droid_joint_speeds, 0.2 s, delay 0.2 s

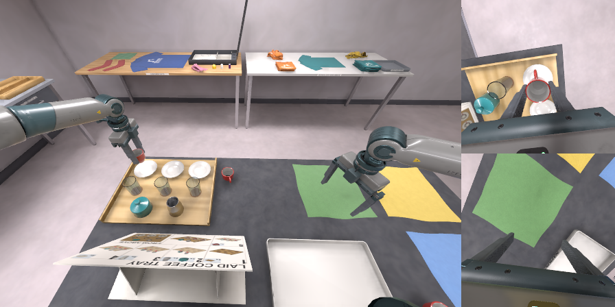R joints 79 77 -91 127 -100 82 -59, 445 -421 128, 0 0 -100, -94 -33 0, 128. L joints 92 46 -109 76 -85 73 -65, 701 386 113, 0 0 -100, 100 -8 0, 56. Torso joints 805. Base. Camera 147 -14 681, 69 -3 -72, -5 -100 -1

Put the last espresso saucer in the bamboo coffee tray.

[-0.15, 0.61, -0.03, 0.13, 0.00, -0.19, -0.33, 0.00, 0.00, 0.00, 0.00, -0.01, 0.00, 0.00, 0.00, 0.60, 0.000, 0.000, 0.000, 0.00]
